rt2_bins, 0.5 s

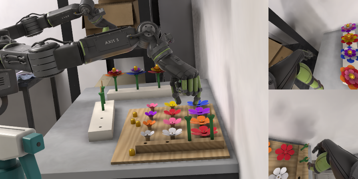R 366 -763 159, 0 0 -100, 36 -93 0, 21, tips 15 21 125, 15 73 126, 6 43 74, -10 41 66, -22 39 60. L 646 36 235, 0 0 -100, -100 0 0, 96, tips 15 12 123, 21 -106 124, 4 -106 125, -13 -107 122, -28 -104 102. Base. Camera -398 -1589 482, 56 79 -24, 80 -59 -10

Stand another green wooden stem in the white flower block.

0 128 126 98 127 127 128 198 128 128 128 128 128 128 128 128 128 128 128 128 128 128 128 128 128 128 128 128 128 0 128 128 128 128 128 128 128 128 128 128 128 128 128 128 128 128 128 128
